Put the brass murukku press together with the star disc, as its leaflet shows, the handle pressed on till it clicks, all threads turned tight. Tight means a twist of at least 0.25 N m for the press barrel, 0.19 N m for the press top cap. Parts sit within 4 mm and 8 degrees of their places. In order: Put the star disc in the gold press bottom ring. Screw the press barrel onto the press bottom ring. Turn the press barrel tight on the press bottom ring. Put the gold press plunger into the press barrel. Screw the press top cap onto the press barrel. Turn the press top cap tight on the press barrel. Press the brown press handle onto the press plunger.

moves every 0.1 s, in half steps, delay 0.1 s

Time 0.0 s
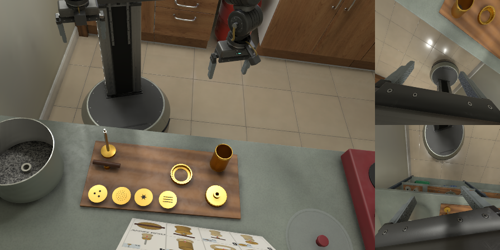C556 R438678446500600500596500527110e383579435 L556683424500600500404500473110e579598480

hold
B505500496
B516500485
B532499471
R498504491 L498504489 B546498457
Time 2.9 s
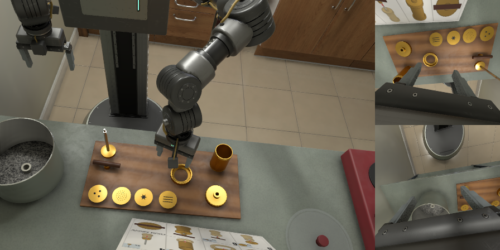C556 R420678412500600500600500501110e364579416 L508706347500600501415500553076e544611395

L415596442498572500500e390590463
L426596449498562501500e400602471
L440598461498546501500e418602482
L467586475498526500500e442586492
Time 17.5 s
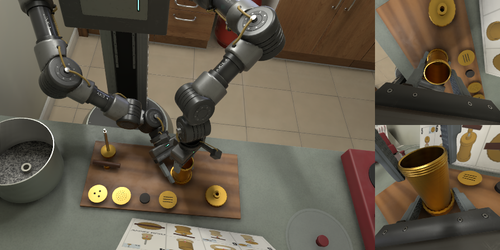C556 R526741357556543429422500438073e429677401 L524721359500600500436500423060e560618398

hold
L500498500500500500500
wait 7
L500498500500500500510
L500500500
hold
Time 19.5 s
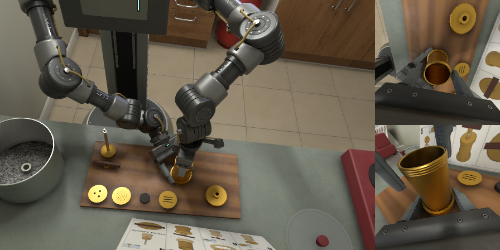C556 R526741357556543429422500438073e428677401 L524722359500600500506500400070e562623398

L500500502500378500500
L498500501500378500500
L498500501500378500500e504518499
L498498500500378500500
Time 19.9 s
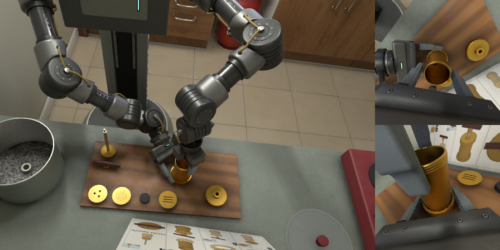C556 R525741357556543429422500438073e428677401 L524722359500600500569500428070e564627398

L500500500498378500500
L500500500498376500500e506510501
L502500500500378500500e500502500
L500500500500378500500
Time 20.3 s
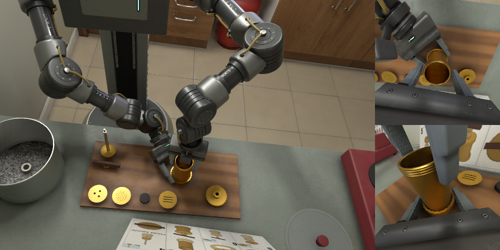C556 R525741357556543429422500438073e428677401 L525722359500600500600500500070e565629398

L498500500500378500500e500498500
L500500500500378500500
L500498500500378500500e498494500
L500500502500376500500e500498500
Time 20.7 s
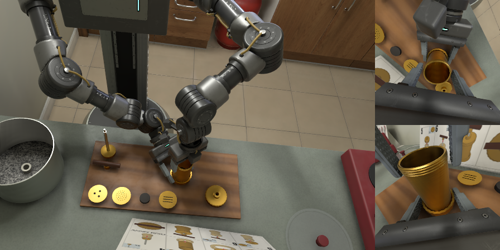C556 R525741357556543429422500438073e428677401 L524722359500600500562500578070e565630398

L500500500500378500500
L498500500500378500500e498498500
L500500500500392500500
L500498500500414500500
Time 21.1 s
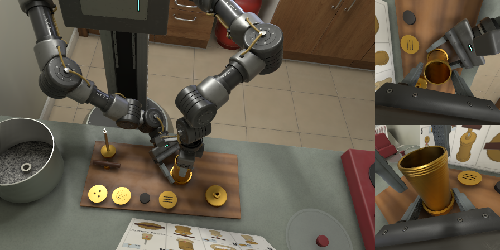C556 R525741357556543429422500438073e428677401 L524722359500600500492500600070e565629398

L500500502500444500500
hold
hold
L500500502500500500460
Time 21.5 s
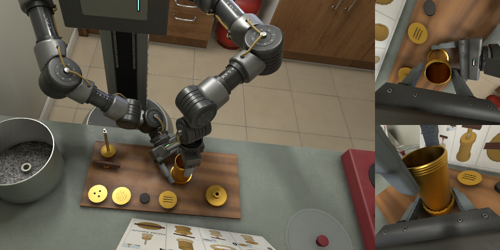C556 R525741357556543429422500438073e428677401 L524722359500600500474500597070e565631398

L500500502500500500460
L500500500500500500460
L500500500500500500460
L500500500500502500490
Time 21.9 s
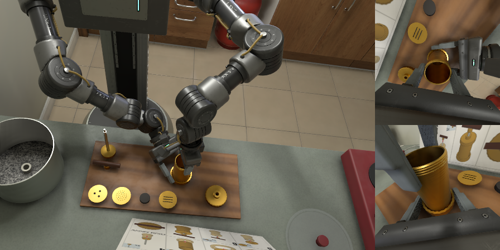C556 R525741357556543429422500438073e428677401 L524722359500600500474500597060e565631398

L500500500500520500490e496490499
L500500500500550500490
L500500500500582500500
L500500500500606500500
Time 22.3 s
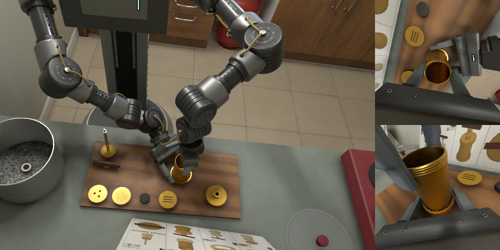C556 R525741357556543429422500438073e429677401 L524722359500600500511500599060e565629398

L500500500500618500500e490476500
L500500502500622500500
L500500502500622500500
L500500502500622498500
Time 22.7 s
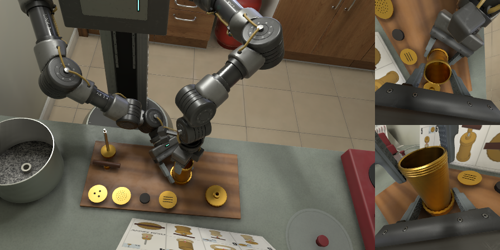C556 R525741358556543429422500438073e428677401 L524722359500600500572500570060e563625398

L500500502500622498500
L500500502500622498500e492490498
L501500502500624498500
L501500502500622498500e500500500
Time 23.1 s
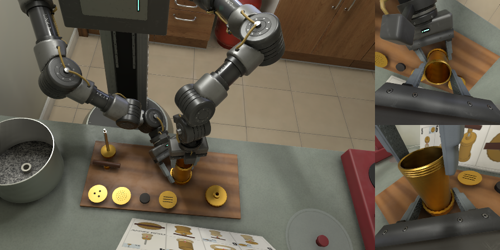C556 R526741358556543429422500438073e428677401 L524722359500600499600500496060e562622398

L501500502500622498500
L502500500500622498500e498500500
L502500500500624498500e498498500
L504500501500622498500e502502500
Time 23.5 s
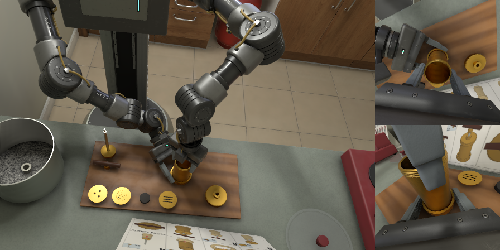C556 R526741358556543429422500437073e428677401 L524722359500600500567500426060e562622398

L504500501500622498500e502500500
L504500501500620498500
L504500501500622498500e500500500
L502500500499622498500
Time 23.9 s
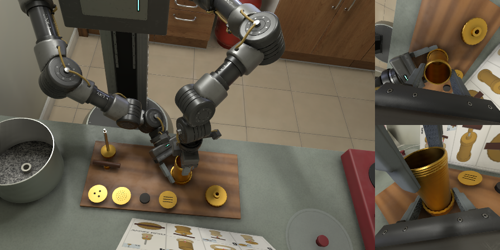C556 R526741358556543429422500438073e429677401 L524722359500600500483500401060e561622398

L502500499499608498500
L502500499499586498500
L502500499500556498500
hold
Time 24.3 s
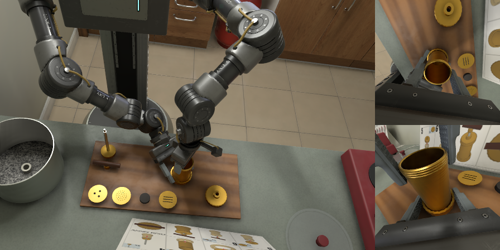C556 R526741357556543429422500438073e429677401 L524722359500600500438500421060e560620398

hold
L502500499498500500500
hold
hold
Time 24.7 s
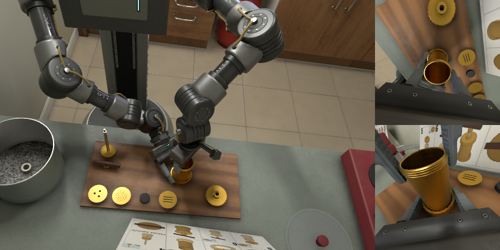C556 R526741357556543429422500438073e429677401 L524722359500600500435500424060e560620398

L502500499500498500510
hold
hold
hold
L500498500498492500500
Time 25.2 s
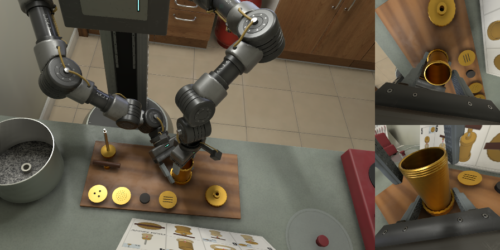C556 R526741357556543429422500438073e428677401 L524722359500600500435500424070e560620398

L500498500498468500500
L500500500500438500500
L498500500500412500500
L498500500500394500500
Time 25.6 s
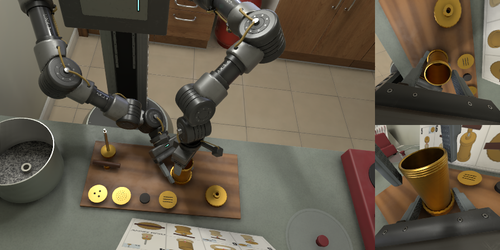C556 R525741357556543429422500438073e428677401 L525722359500600500457500410070e562622398

L498498501500388500500
L500500502500386500500
L500500500500388500500
L500500500500386500500
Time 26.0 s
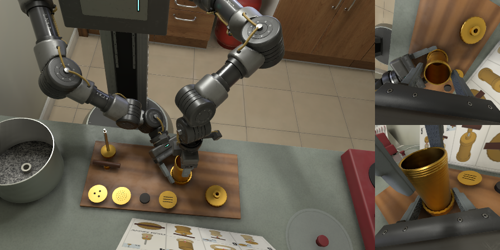C556 R525741357556543429422500438073e428677401 L524722359500600500528500404070e564627398

L500498500500386500500
L500500500500386500500e502516499
L500500500500386500500e504506501
L500500500500386500500e498498500
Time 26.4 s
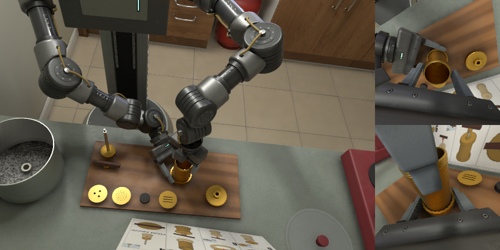C556 R525741357556543429422500438073e429677401 L524722359500600500590500457070e565630398

L500500502500386500500
L498498501500386500500e498498500
L500500502500386500500e498498500
L500498500498386500500
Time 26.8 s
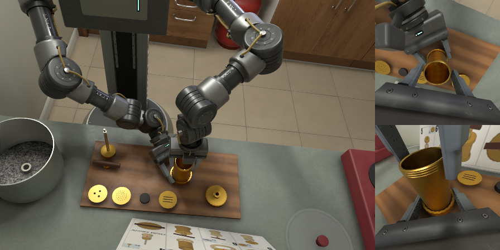C556 R525741357556543429422500438073e428677401 L524722359500600500598500521070e565629398

L500500500500386500500e500498500
L500500500500390500500
L500500500500410500500
L498500501500434500500
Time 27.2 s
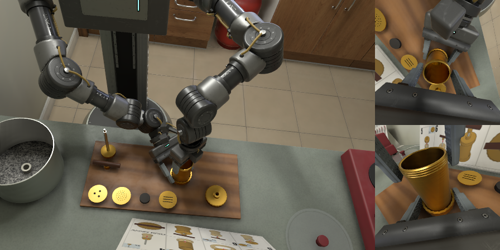C556 R525741357556543429422500438073e428677401 L524722359500600500553500584070e565630398

L500500500500464500500
hold
hold
L500500502500500500460
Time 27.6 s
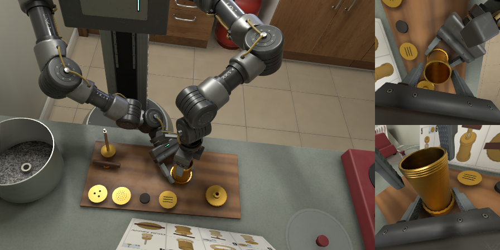C556 R525741357556543429422500438073e428677401 L524722359500600500539500592070e566631398

L500500502500500500460
L500500502500500500460
hold
L500500500500500498460
L500500500500500498490
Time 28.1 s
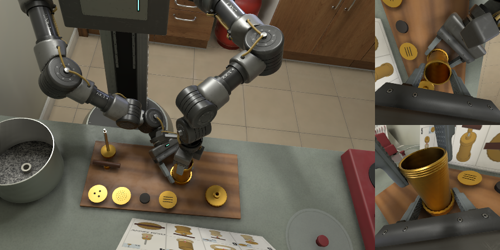C556 R525741358556543429422500438073e428677401 L524722359500600500539500592060e566631398

L500500500500508500490
L500500500500534500490e494490499
L500500502500564500500
L500500502500592498500
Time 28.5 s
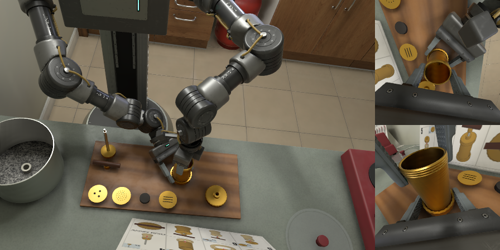C556 R525741358556543429422500438073e428677401 L524722359500600499551500586060e565630398

L500500500500606498500
L500500500500616498500e490474500
L502500500500618498500
L501500502500618498500
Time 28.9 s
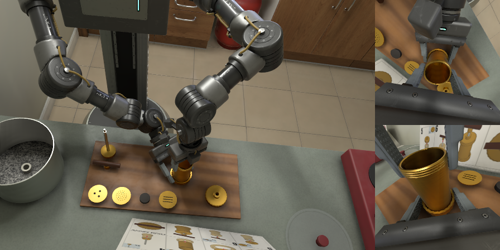C556 R526741358556543429422500438073e428677401 L524722359500600499594500534060e564626398

L501500502500616498500
L501500502500618498500
L502500500500618498500e492490498
L502500500500616498500
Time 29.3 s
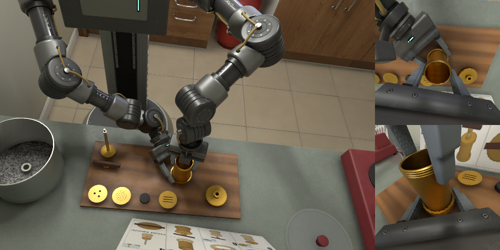C556 R526741358557543429422500438073e428677401 L524722359499600500591500458060e562623398

L502500500500616498500e496496499
L502500500499616498500e498498500
L502500500499616498500
L504500501499618498500e500500500
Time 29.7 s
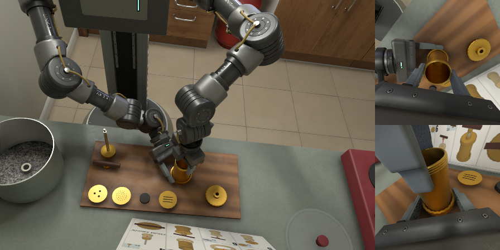C556 R526741358556543429422500438073e429677401 L524722359499600500537500407060e562622398

L502500500499614498500
L502500499499598498500
L502500499500578498500
L502500499499554498500
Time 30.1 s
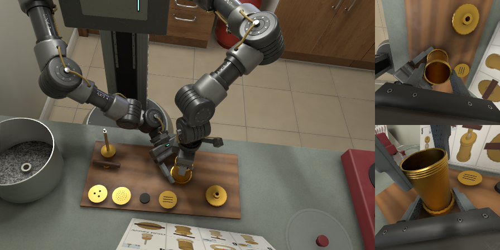C556 R526741358556543429422500438073e429677401 L524723359500600500463500407060e561621398

L502500499498538500500
L502500500498522500500
L502500500500512500500
hold
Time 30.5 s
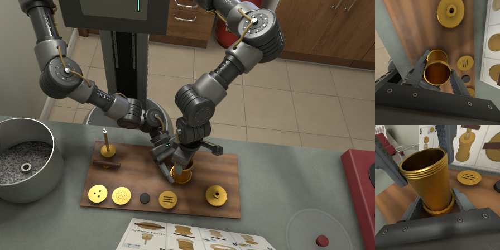C556 R525741357555543428421500439073e429677401 L524723359500600499449500414060e560620398

hold
L500500502500502500514
hold
hold
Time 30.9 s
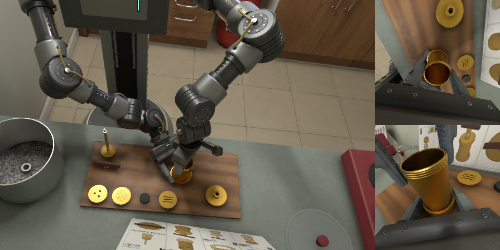C556 R525741357556543429421500438073e429677401 L524723359500600500449500414067e560620398

hold
hold
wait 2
Re486526507
R500498502e475552517
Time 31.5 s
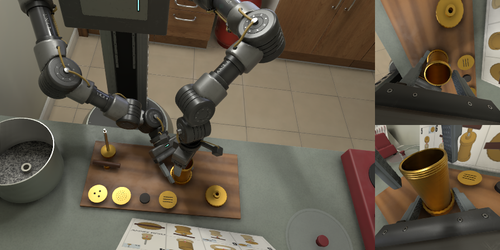C556 R526741357556543429422500438073e428678401 L524723359500600500448500415074e560620398

Re469570525
Re474568531
Re477570536
Re484568539 L500498500
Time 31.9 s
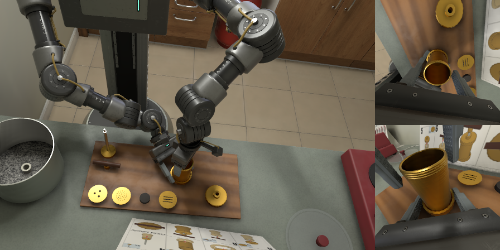C556 R526741358556543429422500438073e422691407 L524723359500600500448500415074e560620398

Re489566545
Re496562549
Re501560554
Re504546544
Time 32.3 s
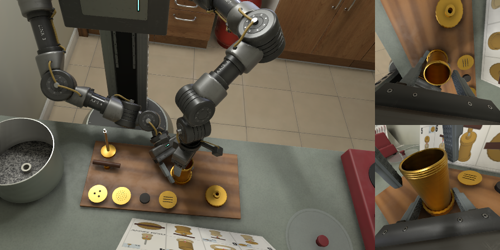C556 R526741357556543429422500438073e421703416 L524723359500600500448500415074e560620398

hold
hold
hold
L500468500500486498500
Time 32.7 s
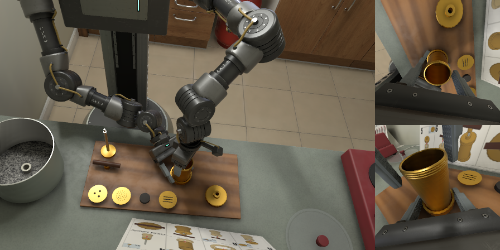C556 R525741357556543429422500438073e421706419 L524723359500600500448500415074e560620398

L498436501500470498462
L487400503500452500500
L473392510500440500500
L440402518500432500500
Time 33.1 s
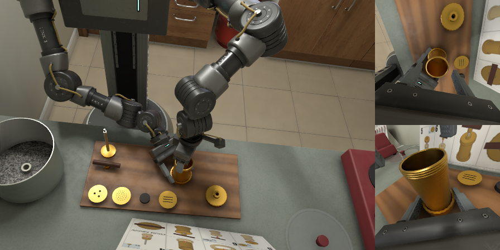C556 R526741357556543429422500438073e421706419 L522707360500600500473500404052e561611401

L409426527500430500500
L382460535502430500500
L374484537502432500500
L369500540502430500500e412508472
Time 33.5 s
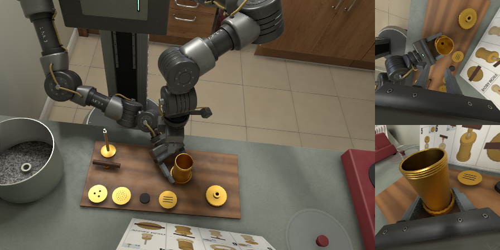C556 R526741358556543429422500438073e421706419 L503697365500600500518500402036e551608398

L367500540500430500500e399490482
L368502542500430500500e392490486
L368500542500432500500
L371502541500440500500
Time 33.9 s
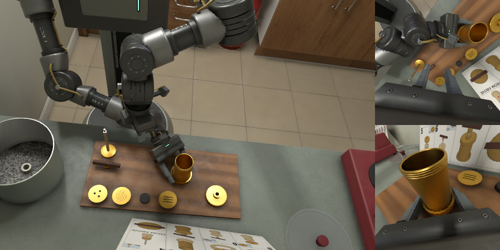C556 R526741358556543429422500438073e421706419 L478698373500600500560500420036e531607395

L382506535500454500500e398508498
L413522526500474500500e419504503
L451534515e450506502
L484530506e482512498
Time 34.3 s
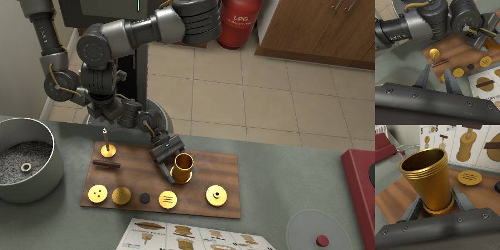C556 R525741358556543429422500438073e421706419 L461700378501600501575500434036e515609395

hold
hold
hold
hold
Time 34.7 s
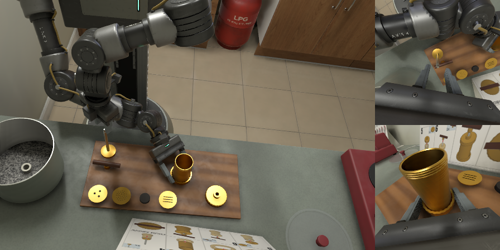C556 R526741357556543429422500438073e421706419 L460703378500600501575500434036e514610394

hold
L500518500498500501500
L500538500
L502558500
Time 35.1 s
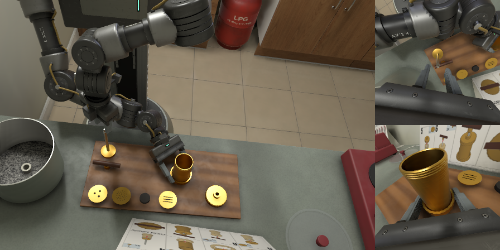C556 R525741358556543429422500438073e421706419 L460705378500600500575500434036e515612394

L500560500
L500556500
L498546500498500501464
L500526500
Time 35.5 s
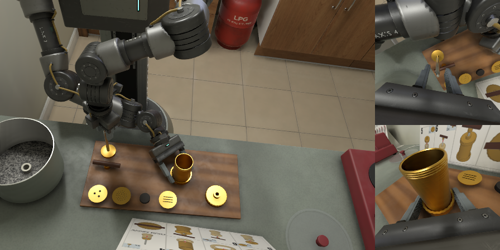C556 R526741358556543429422500438073e421706419 L460716378500600499575500434036e514619392

L500512502500500500500
hold
hold
hold
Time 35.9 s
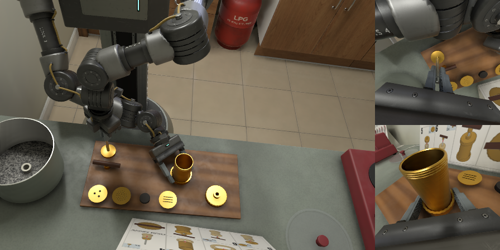C556 R526741358556543429422500438073e421706419 L460718378500600499575500434010e514621391

L500494502500498500500
L500466502500490500500
L500432500500480500500
L500396500500466500500
L506376501500456500500
